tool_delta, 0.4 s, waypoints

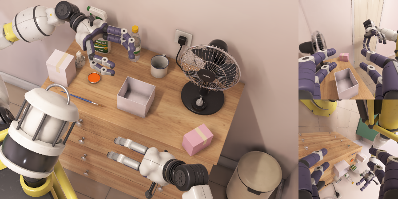R 27 1484 754, -54 66 52, -74 -67 8, 156, tips 29 -91 235, 29 91 235, -29 91 235, -29 -91 235. L -35 1406 1174, 72 11 -68, -69 7 -72, 93, tips 29 60 235, 29 -59 234, -29 -59 234, -29 59 234. Camera 1698, 5 82 57, 100 -6 0

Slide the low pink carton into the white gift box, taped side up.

R507498494498501500501t500500500i500500500m500500500r500500500 L509497521506489499501t500500501i500500500m500500500r500501500
